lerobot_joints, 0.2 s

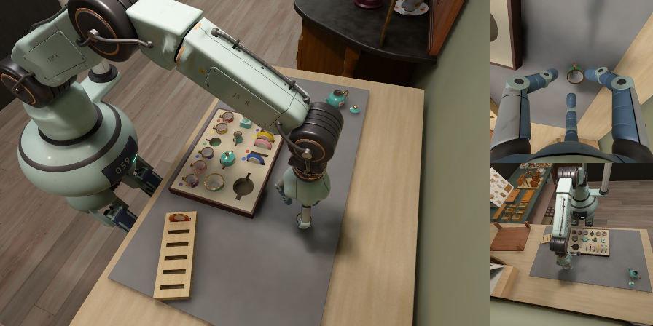R joints 2 49 64 1 60 10, 620 -25 85, -2 1 -100, 98 -22 -2, 48, tips 0 -32 147, 28 16 147, -27 16 146. Torso joints 280. Base. Camera 660 -344 682, -28 53 -80, 93 36 -8
{"j1.pos": 2.3, "j2.pos": 48.9, "j3.pos": 64.4, "j4.pos": 0.7, "j5.pos": 60.1, "j6.pos": 9.8, "grip.pos": 34, "thumb_x.pos": 0.0, "thumb_y.pos": -31.9, "thumb_z.pos": 146.8, "index_x.pos": 27.8, "index_y.pos": 16.1, "index_z.pos": 146.8, "middle_x.pos": -27.4, "middle_y.pos": 16.0, "middle_z.pos": 146.3, "t1.pos": 280.4, "forward.pos": 0.0, "left.pos": 0.0, "turn_left.pos": 0.0}

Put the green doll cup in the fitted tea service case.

{"j1.pos": 2.8, "j2.pos": 51.3, "j3.pos": 62.2, "j4.pos": 0.5, "j5.pos": 59.2, "j6.pos": 4.4, "grip.pos": 34, "thumb_x.pos": 0.0, "thumb_y.pos": -32.0, "thumb_z.pos": 146.8, "index_x.pos": 28.0, "index_y.pos": 15.7, "index_z.pos": 146.7, "middle_x.pos": -27.5, "middle_y.pos": 16.1, "middle_z.pos": 146.3, "t1.pos": 280.4, "forward.pos": 0.0, "left.pos": 0.0, "turn_left.pos": 0.0}
